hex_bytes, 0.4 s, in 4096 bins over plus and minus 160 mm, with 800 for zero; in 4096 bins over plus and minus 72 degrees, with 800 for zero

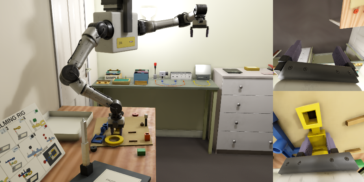R -124 669 1367, 0 100 0, 100 0 -8, 41. L 441 99 1740, -1 100 -8, -93 2 37, 94. Base. Camera 691, 0 28 96, 100 0 0

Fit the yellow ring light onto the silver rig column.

7E57FE668800802858ACB800800800800800800000800800800
